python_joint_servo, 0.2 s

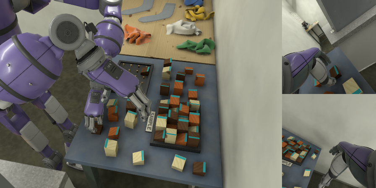R joints 90 39 -56 97 -127 92 -134, 562 -166 309, 0 0 -100, 100 0 0, 96, tips 15 -12 123, 21 106 124, 4 106 125, -13 107 122. L joints 91 23 -107 100 74 -34 0, 388 -75 55, 0 0 -100, -17 99 0, 51, tips 15 -13 125, 24 -80 125, 7 -79 125, -10 -40 66. Torso joints 515. Base. Camera 732 -508 730, -24 66 -71, 94 34 -1
right.servo_j([1.563, 0.686, -0.976, 1.701, -2.214, 1.599, -2.341])
right.gripper.move(0.096)
right.move_thumb(0.015, -0.012, 0.123)
right.move_index(0.021, 0.106, 0.124)
right.move_middle(0.004, 0.106, 0.125)
right.move_ring(-0.013, 0.107, 0.122)
left.servo_j([1.585, 0.410, -1.869, 1.739, 1.295, -0.587, 0.007])
left.gripper.move(0.051)
left.move_thumb(0.015, -0.013, 0.125)
left.move_index(0.024, -0.080, 0.125)
left.move_middle(0.007, -0.079, 0.125)
left.move_ring(-0.010, -0.040, 0.066)
torso.move(0.515)
base.move(0.000, 0.000, 0.000)

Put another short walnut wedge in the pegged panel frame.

left.servo_j([1.564, 0.402, -1.872, 1.724, 1.267, -0.579, 0.024])
left.gripper.move(0.048)
left.move_thumb(0.015, -0.016, 0.125)
left.move_index(0.024, -0.078, 0.125)
left.move_middle(0.006, -0.077, 0.125)
left.move_ring(-0.010, -0.040, 0.065)
